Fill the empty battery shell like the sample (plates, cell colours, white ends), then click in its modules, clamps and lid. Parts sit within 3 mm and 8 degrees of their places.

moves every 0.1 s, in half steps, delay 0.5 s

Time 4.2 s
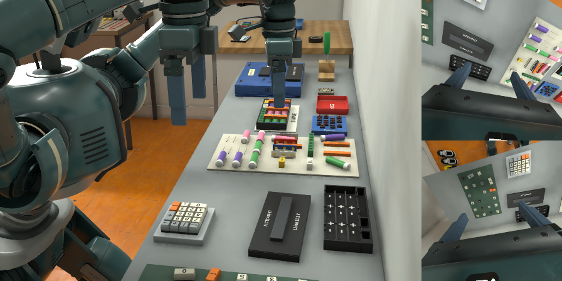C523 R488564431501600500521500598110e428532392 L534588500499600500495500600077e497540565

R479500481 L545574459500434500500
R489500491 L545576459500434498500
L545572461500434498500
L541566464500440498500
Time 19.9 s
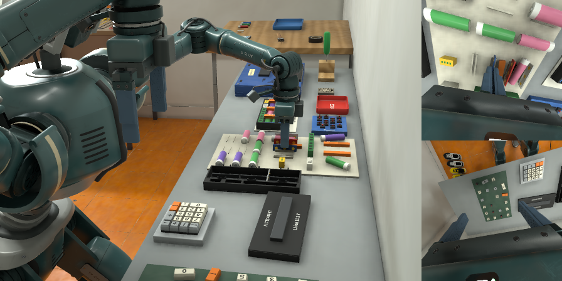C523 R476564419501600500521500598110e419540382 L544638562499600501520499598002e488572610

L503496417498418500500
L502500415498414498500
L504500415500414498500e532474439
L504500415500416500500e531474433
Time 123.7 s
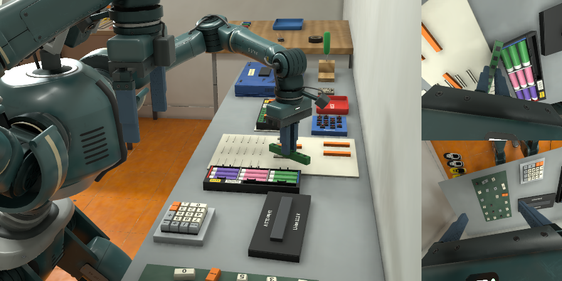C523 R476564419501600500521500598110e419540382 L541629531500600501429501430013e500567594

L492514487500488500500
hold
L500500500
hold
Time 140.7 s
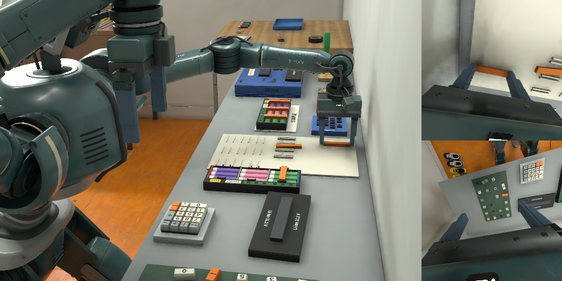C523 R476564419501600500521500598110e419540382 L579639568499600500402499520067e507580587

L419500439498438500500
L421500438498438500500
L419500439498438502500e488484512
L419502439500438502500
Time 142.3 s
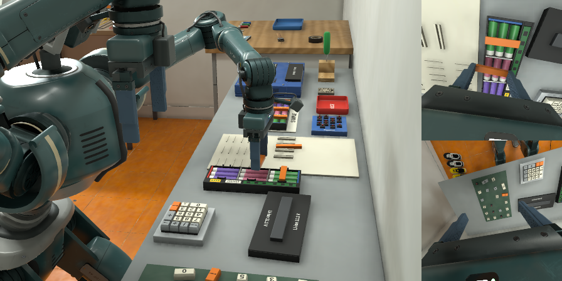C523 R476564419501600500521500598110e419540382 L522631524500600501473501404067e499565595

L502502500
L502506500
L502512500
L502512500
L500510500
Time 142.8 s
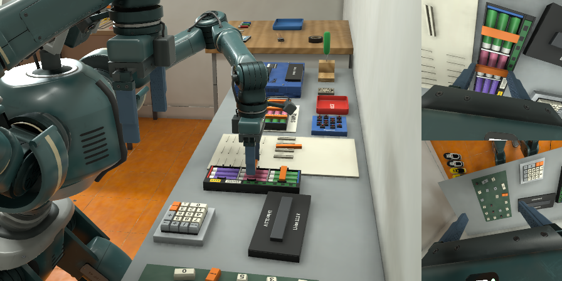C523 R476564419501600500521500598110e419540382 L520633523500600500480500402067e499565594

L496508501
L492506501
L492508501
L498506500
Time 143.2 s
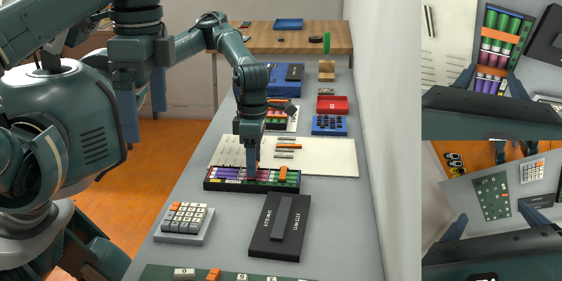C523 R476564419501600500521500598110e419540382 L520634522500600500480500402067e500566594

L500502500500500502500
L502502500
hold
hold
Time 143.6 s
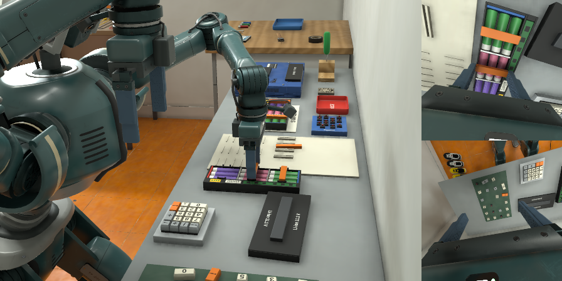C523 R476564419501600500521500598110e419540382 L520635523500600500480500402067e500566594

hold
L500502500500500500510
L500502500500500500508
hold
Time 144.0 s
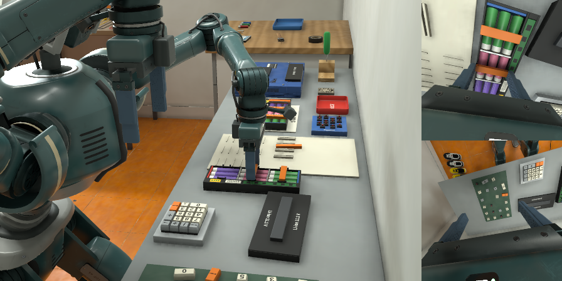C523 R476564419501600500521500598110e419540382 L520636523499600500480500402067e500566594

hold
L500494500
L500486500
L500484500500500500460
L500492500500500500460
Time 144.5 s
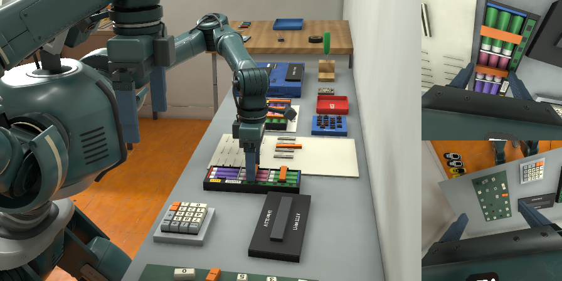C523 R476564419501600500521500598110e419540382 L520636523499600500480500402075e500567594

L502498500500500500460
L502500500500500500460
L500500500500500500460
L500500500500500500460
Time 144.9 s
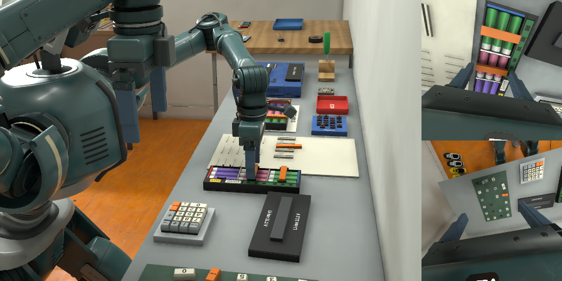C523 R476564419501600500521500598110e419540382 L520634523499600500480500402071e500566594

hold
hold
hold
hold
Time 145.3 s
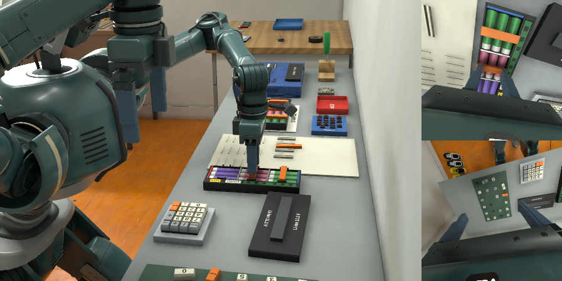C523 R476564419501600500521500598110e419540382 L520634522499600500480500402035e500566594

L500506500
L500516500
L500524500
L500528500
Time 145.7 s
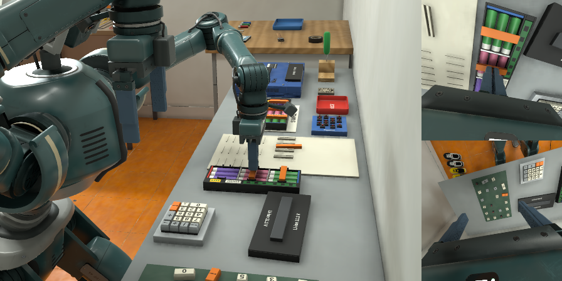C523 R476564419501600500521500598110e419540382 L520634522499600500480500402000e500566594

L500532500
hold
hold
hold
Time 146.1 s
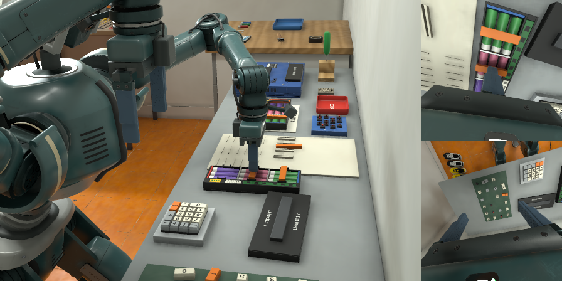C523 R476564419501600500521500598110e419540382 L520635522500600500480500402000e500566594

L500534500
L500524500
L500508500
L505494507500506500540
L513480520500518500540e486492518
L524476541498536500540e478496531
L537486560500554500540
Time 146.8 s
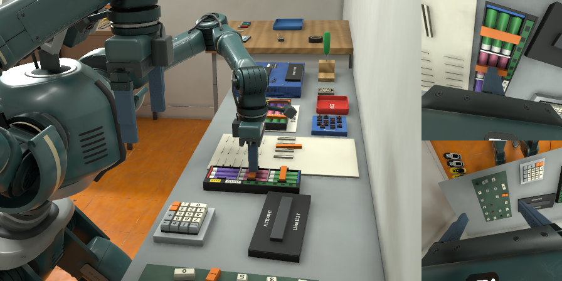C523 R475564419501600500521500598110e419540382 L520635522500600500480500402000e500567594

L544498573500566500540
L547500578500570498540
L548500580500572498539
L547500578500574500500
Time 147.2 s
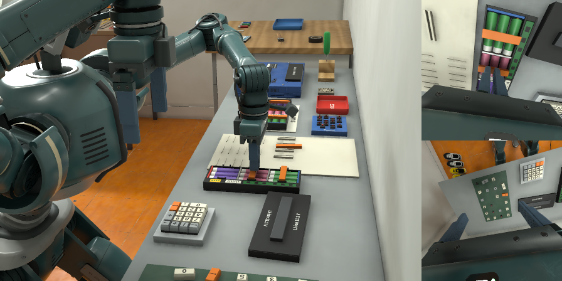C523 R476564419500600500521500598110e419540382 L521633524499600500474500403012e499566595

L548500580502574500500
L548500580502574500500e481508521
L545502575500570500500
L542502567500564500500
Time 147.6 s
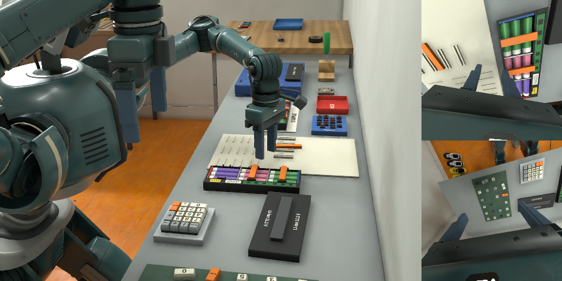C523 R476564419501600500521500598110e419540382 L530632539499600500435499424048e493570604

L532508552500550500500
L521518533502532498500
L510520517502516498500
L505512505
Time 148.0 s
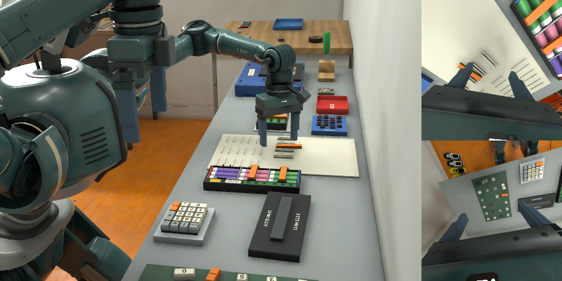C523 R476564419501600500521500598110e419540382 L541632558499600500403499475078e488574611

hold
L500500500500500500500
hold
hold
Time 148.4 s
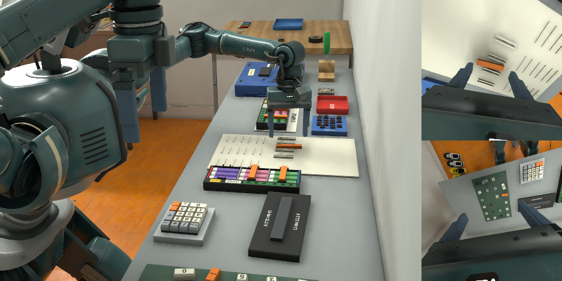C523 R476564419501600500521500598110e419540382 L547633568499600500400499505078e487576612

L500508500
L498518500
L498524500
L500522500
L500516500
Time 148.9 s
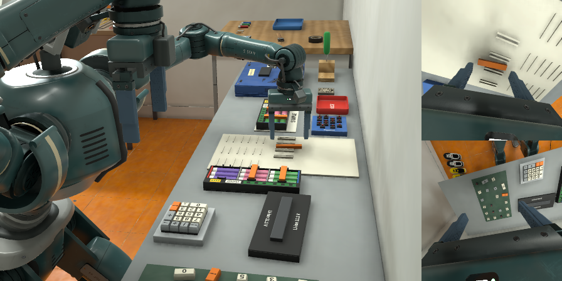C523 R476564419501600500521500598110e419540382 L547635568499600500400499507078e487576613

L500510500500500502460
L500506500500500502460
L500502500500500500460
L500500500500500500460
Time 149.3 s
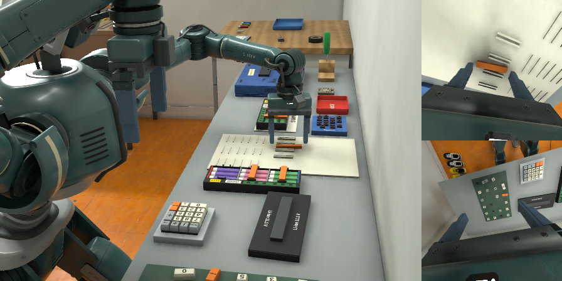C523 R476564419501600500521500598110e419540382 L547639568499600500400499507078e487577613

L500496500500500500490
L500476500500500500490
L493454495500496500490
L472454476500476498500
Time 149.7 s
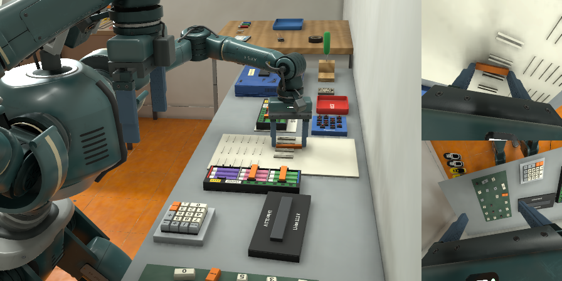C523 R476564419501600500521500598110e419540382 L547641568499600500400499507068e487578612

L451466454500454498500e489480506
L435484440500442500500
L430496435498436500500
L428502433498434500500
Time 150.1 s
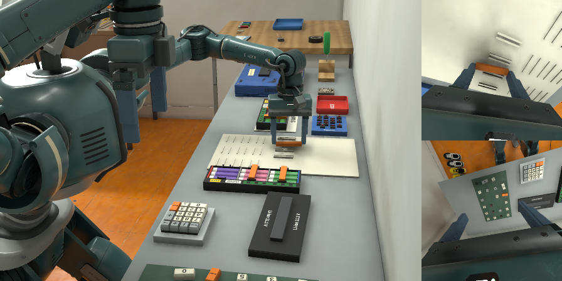C523 R476564419501600500521500598110e419540382 L547637568499600500400499507067e487577612

L428500433498434500500
L428500433500434502500
L428500435500434502500
L428500433500434500500e521474475
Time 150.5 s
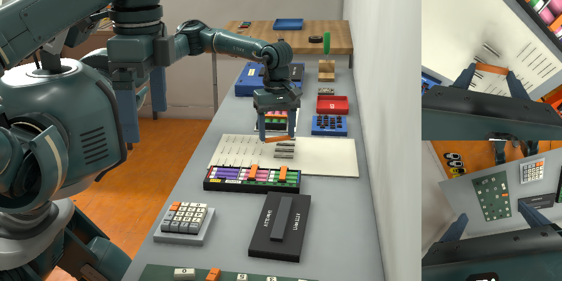C523 R476564419501600500521500598110e419540382 L536631558500600500404500473067e485574613

L430500435498434500500e524470466
L435502442498440502500
L444502449498448502500
L459506463500462500500
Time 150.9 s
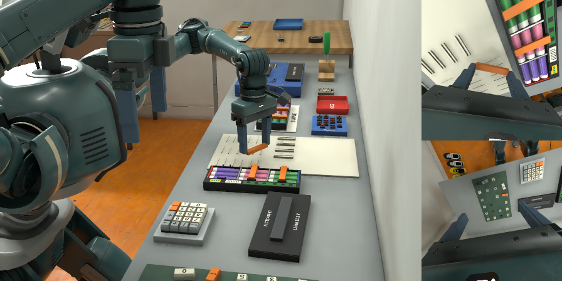C523 R476564419501600500521500598110e419540382 L521631544500600500427500431067e487572612

L476508475500476500500
L488508489500488502500
hold
L500500500
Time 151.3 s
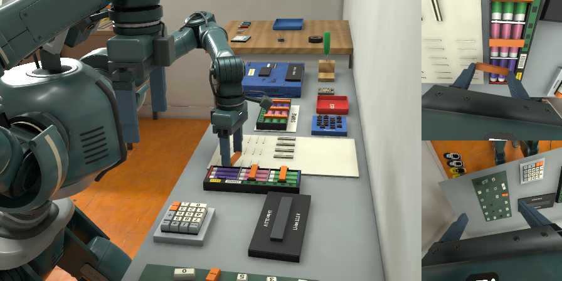C523 R476564419501600500521500598110e419540382 L506631531500600500465500406067e492567605

hold
hold
L502506500
L502512500
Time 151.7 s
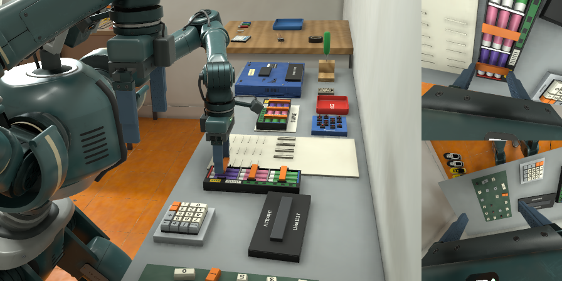C523 R476564419501600500521500598110e419540382 L502633526499600501480501402067e495565600

L502514500
L500510500
L496506501
L492506501
hold
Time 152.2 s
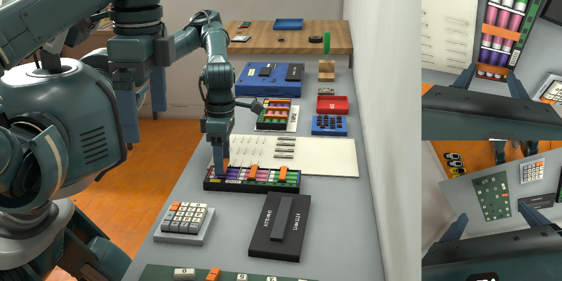C523 R476564419501600500521500598110e419540382 L502634526499600501480501402067e496566600

L496504501
L500504500
hold
hold
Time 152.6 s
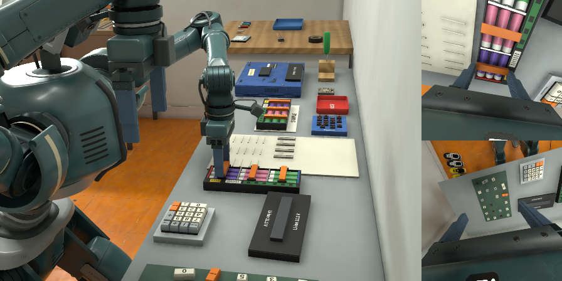C523 R476564419501600500521500598110e419540382 L501635526500600500480500402067e496566600

L502502500498500500510
L500502500498500500508
L500502500500500500500
hold
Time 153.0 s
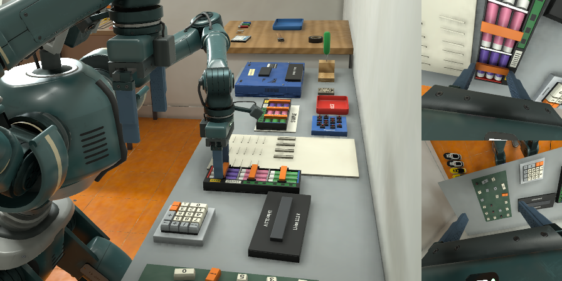C523 R476564419501600500521500598110e419540382 L501636526499600501480501402067e496566600

L500494500
L500484500
L500482500500500500460
L500490500500500500460
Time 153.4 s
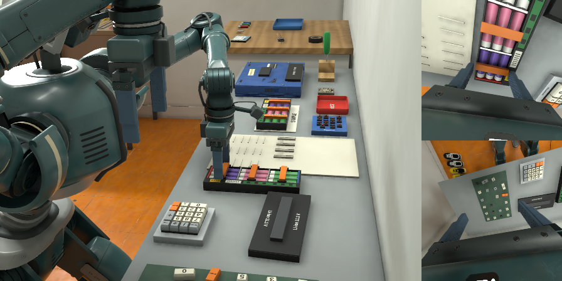C523 R476564419501600500521500598110e419540382 L501636526499600500480500402075e496567600

L500496500500500500460
L500498500500500500460
L500500500500500500460
L500500500500500500460
